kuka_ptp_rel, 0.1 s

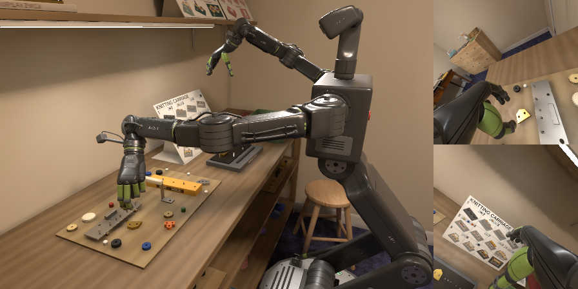R joints 112 36 -78 84 -102 92 -134, 563 -176 385, 0 0 -100, 100 0 0, 96, tips 15 -12 123, 21 106 124, 4 106 125, -13 107 122, -28 104 102. L joints 87 45 -93 54 62 -106 123, 535 505 102, 0 -2 -100, 47 -88 1, 42, tips 15 -18 124, 24 -75 125, 6 -76 125, -10 -40 66, -21 -39 59. Torso joints 383. Base. Camera -33 1055 574, 42 -83 -37, -90 -44 -1

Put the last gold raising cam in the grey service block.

L: PTP_REL {A1 -1.63, A2 -0.44, A3 0.23, A4 -0.98, A5 -0.20, A6 1.37, A7 0.47}
L: GRIP(41.9)
